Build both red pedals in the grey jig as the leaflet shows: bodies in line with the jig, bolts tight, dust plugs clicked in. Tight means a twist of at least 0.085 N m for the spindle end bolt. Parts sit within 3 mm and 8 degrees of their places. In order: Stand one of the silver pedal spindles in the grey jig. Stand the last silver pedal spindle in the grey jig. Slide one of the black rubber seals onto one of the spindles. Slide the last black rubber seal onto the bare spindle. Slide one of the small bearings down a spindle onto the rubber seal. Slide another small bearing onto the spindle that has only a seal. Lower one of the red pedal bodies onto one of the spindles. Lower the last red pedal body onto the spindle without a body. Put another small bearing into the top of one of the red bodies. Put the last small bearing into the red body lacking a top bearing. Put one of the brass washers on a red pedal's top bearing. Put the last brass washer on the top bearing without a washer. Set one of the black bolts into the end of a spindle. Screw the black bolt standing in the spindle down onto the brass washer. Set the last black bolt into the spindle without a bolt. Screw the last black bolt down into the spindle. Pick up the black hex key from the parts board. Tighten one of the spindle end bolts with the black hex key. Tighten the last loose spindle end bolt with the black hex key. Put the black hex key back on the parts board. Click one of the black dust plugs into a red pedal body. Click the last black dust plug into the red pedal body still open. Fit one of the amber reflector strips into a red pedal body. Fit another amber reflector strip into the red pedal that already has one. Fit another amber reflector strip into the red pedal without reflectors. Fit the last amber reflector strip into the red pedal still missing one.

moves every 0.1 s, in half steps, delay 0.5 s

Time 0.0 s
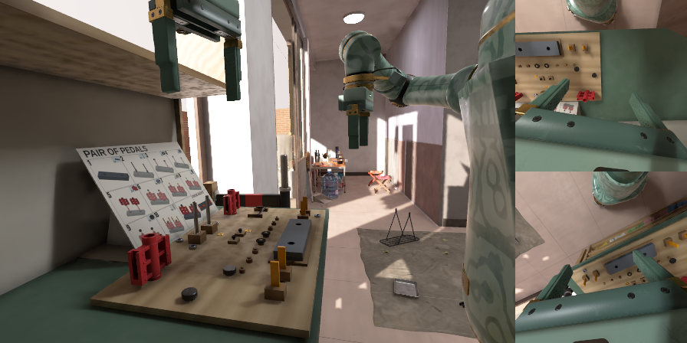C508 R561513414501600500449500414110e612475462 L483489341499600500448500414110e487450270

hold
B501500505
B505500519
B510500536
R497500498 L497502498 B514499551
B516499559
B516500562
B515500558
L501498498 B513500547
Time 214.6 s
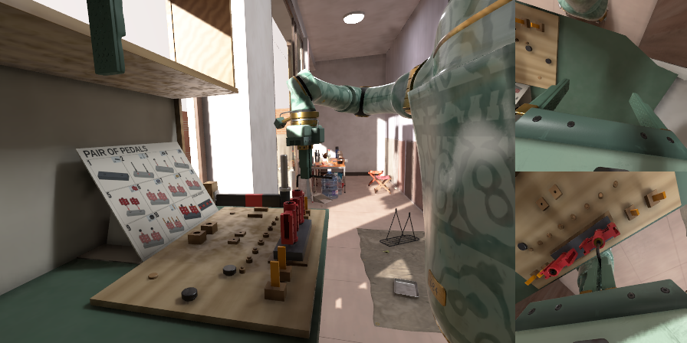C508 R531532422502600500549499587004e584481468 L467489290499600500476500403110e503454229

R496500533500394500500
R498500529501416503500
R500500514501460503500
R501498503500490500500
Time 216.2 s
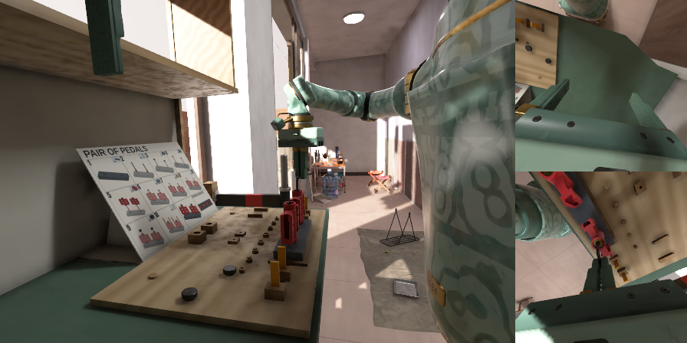C508 R529534431502600500418501557004e589485469 L467489290499600500476500403110e503454229

R514498481500604500500
R509498478500604500500
R505500477498604499500
R500500477498604499500
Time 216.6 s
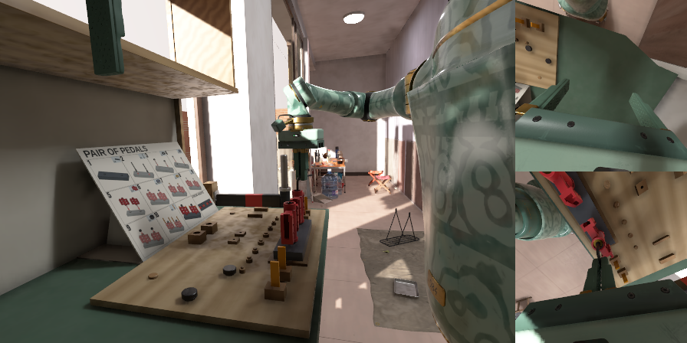C508 R530534431502600500420501560004e589485469 L467489290499600500475500403110e503454229

R496500476500604500500
R493500477500604500500
R488500481498604499500e473488497
R485500483498604499500
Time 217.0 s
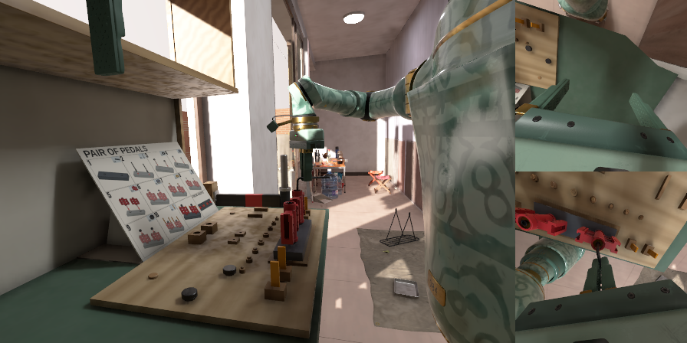C508 R532534427502600500484500599004e589484469 L467489290499600500476500403110e503454229

R480500487500606500500
R479500492500606500500
R479500496500604500500
R477500500500604500500
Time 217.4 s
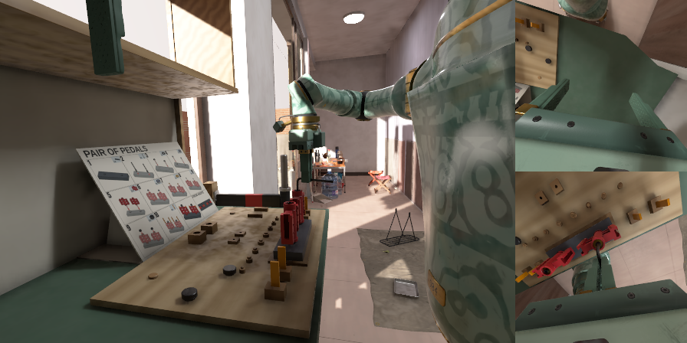C508 R531534422502600500558499581004e585484469 L467489290499600500475500403110e503454229

R479500503500604500500
R479500508500604500500
R483500513500604500500
R485500517500604500500
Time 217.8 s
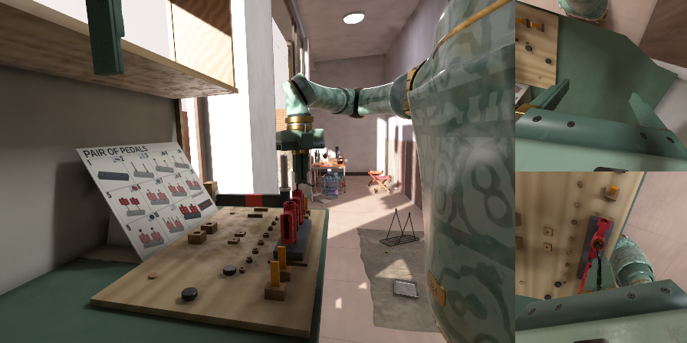C508 R527534419502600500599498515004e579482468 L467489290499600500475500403110e503454229

R487498520500604500500
R491498522502604501500
R495498523502604501500e513484501
R502498523500604500500e518488502
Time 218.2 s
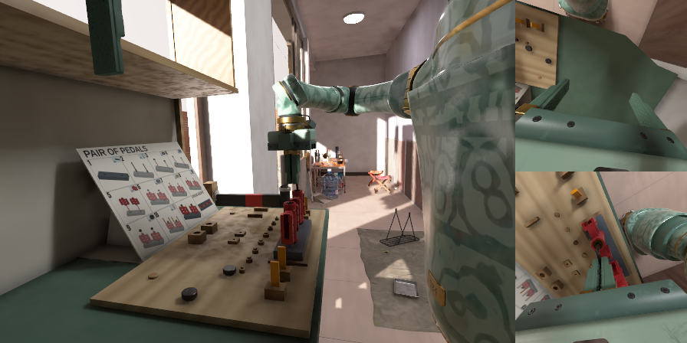C508 R522535421502600500581498441004e575480467 L467489290499600500475500403110e503454229

R507498523500604500500
R510498522501604498500
R513498520501606498500
R518498516501602498500
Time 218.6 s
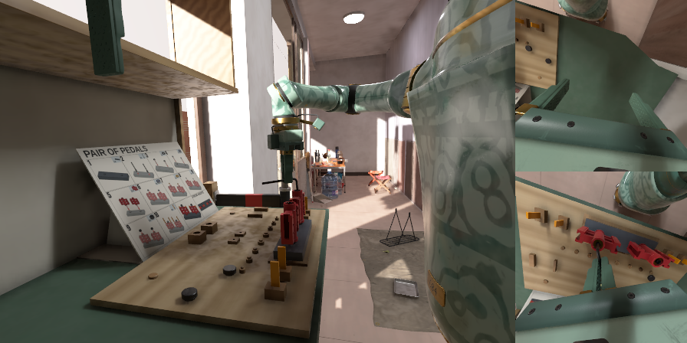C508 R519535425502600500516499401004e576479467 L467489290499600500476500403110e503454229

R517498511500584500500
R513498506500564500500
R508498503499536497500
hold
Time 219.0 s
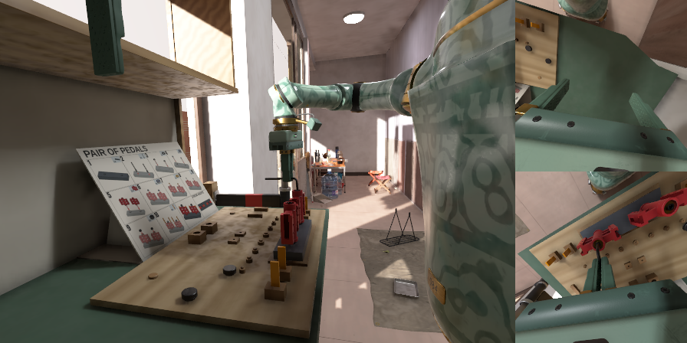C508 R521535430502600500441501419004e580477468 L467489290499600500476500403110e503454229

hold
hold
R506498501500520500500
R509498501500536500500
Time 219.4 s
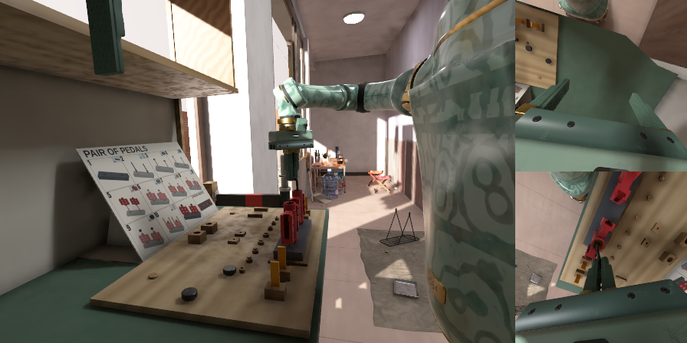C508 R523535432501600500407501463004e584478468 L467489290499600500476500403110e503454229

R511498502500542500500
R511498502498540499500
R506498501498526499500
hold
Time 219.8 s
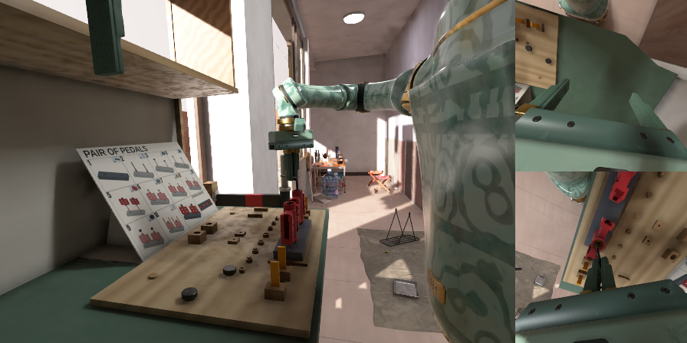C508 R524535432502600500406502466004e584478468 L467489290499600500476500403110e503454229

hold
R497498498500484500500
R494496499500466500500
R494490499500474500500
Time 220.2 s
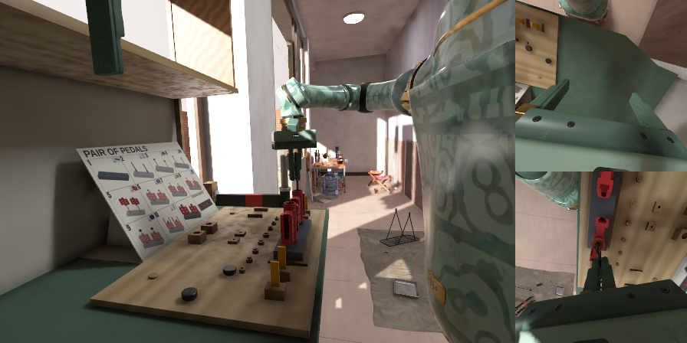C508 R525535432502600500400502493004e586478468 L467489290499600500476500403110e503454229

R496484502499488502500
R491486518501480503500
R482494536501460506500
R471508550505438508500
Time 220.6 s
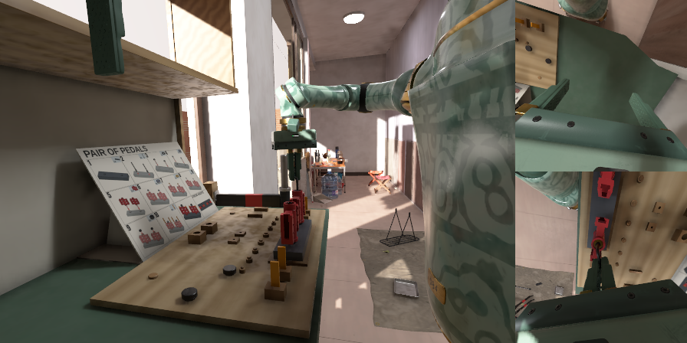C508 R525535432502600500401502486004e586478468 L467489290499600500475500403110e503454229

R466520561508418510500
R467524560511408512500
R471524555513408513500
R473526551516408512500
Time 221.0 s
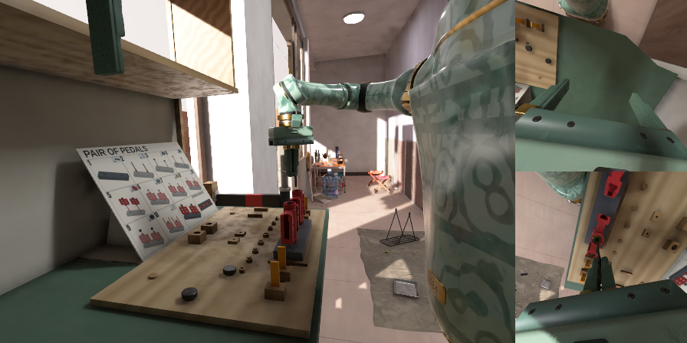C508 R523532435501600500405501468004e586478468 L467489290499600500475500403110e503454229

R474526550517406511500
R475524548520406510500
R476526546522408509500
R475526548525408509500e503502502
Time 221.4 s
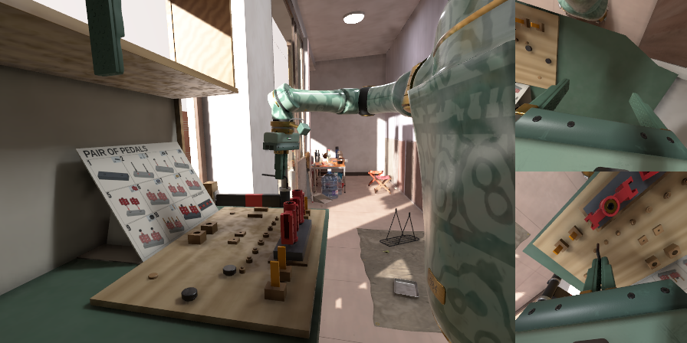C508 R516537447493600502441498419004e587480469 L467489290499600500475500403110e503454229

R475528548528410508500e502498501
R472530549529410506500e503506499
R471534550531410507500e496512500
R471542555532414506500e488510500
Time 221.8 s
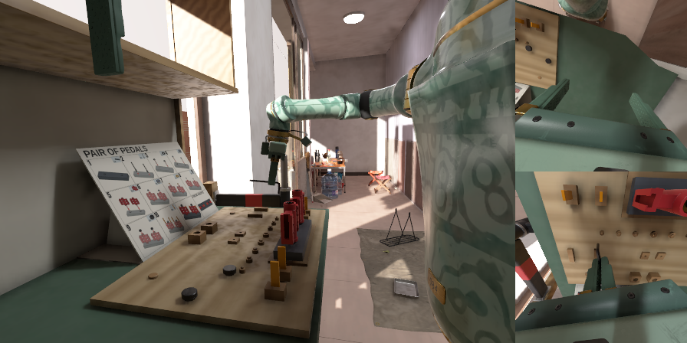C508 R510542457483598505507506400004e589483469 L467489290499600500475500403110e503454229

R472546553530424505500e481508500
R481542535521448504500
R490532515512474503500
R498516503
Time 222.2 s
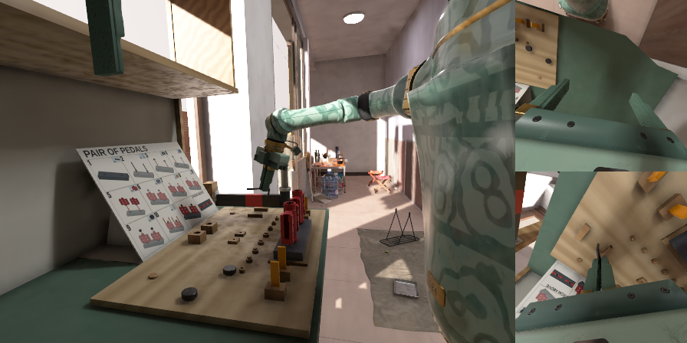C508 R504549468473596507567524430004e589484469 L467489290499600500476500403110e503454229

R501504498502498501500
R501500498
hold
hold
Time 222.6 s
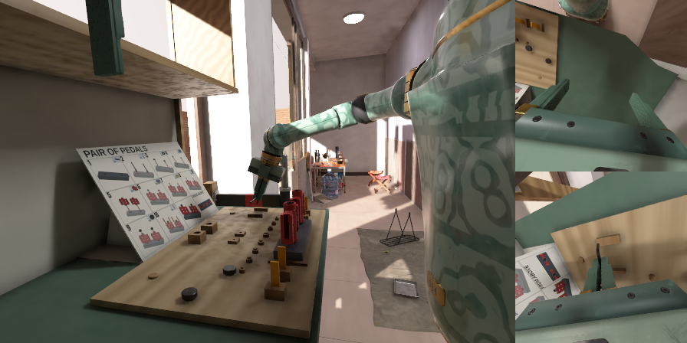C508 R499559477467594509590535473004e586486469 L467489290499600500475500403110e503454229

hold
R503502499500500500508
R504504498
R510508495
R518510494
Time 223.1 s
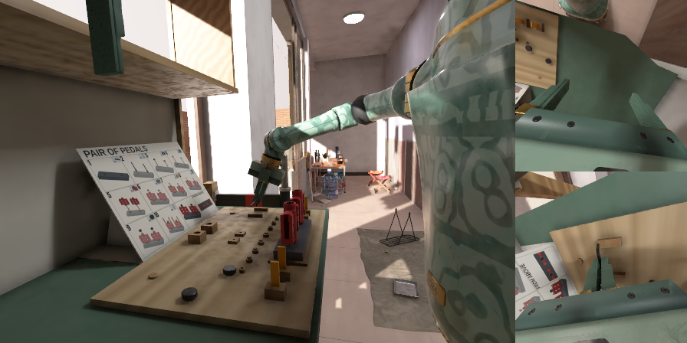C508 R499560477466593510590536475004e586487469 L467489290499600500476500403110e503454229

R520514494498500499508
R518516494
R514518497500500500508
R509520496
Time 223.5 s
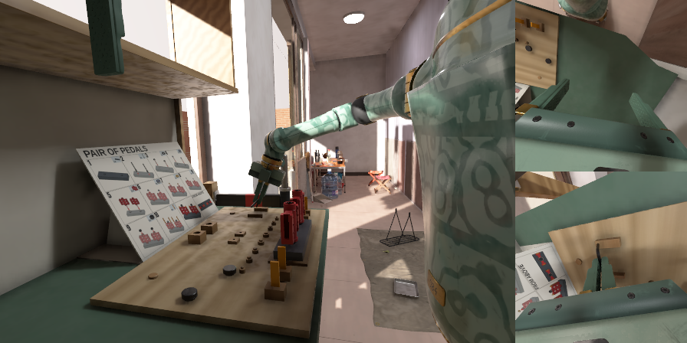C508 R499561477466593510590536475005e586487469 L467489290499600500475500403110e503454229

R507518497
R504516498
hold
hold
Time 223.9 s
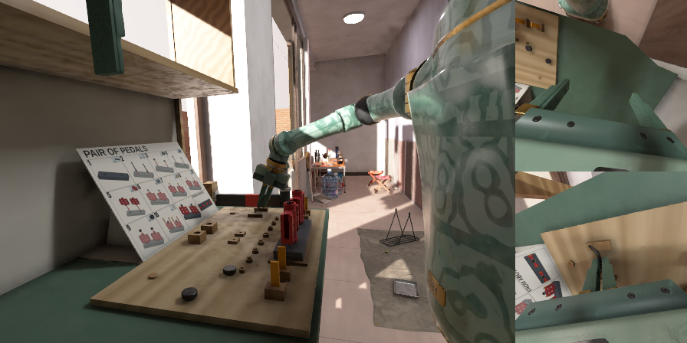C508 R503564476466594509590535475006e589487469 L467489290499600500475500403110e503454229

hold
R500502500500500500515
R500502500500500500509
hold
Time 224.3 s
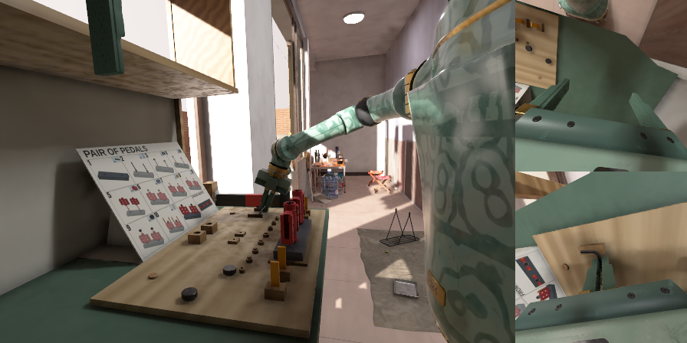C508 R504568475466593510590536475006e589488469 L467489290499600500475500403110e503454229

hold
R503492499
R509478496
R508466479498506499500
